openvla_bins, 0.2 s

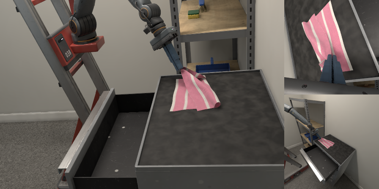R 159 -119 1430, 46 89 -7, -57 35 74, 2. Camera 1570, -14 -89 -43

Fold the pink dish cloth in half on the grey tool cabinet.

127 129 151 137 151 128 6
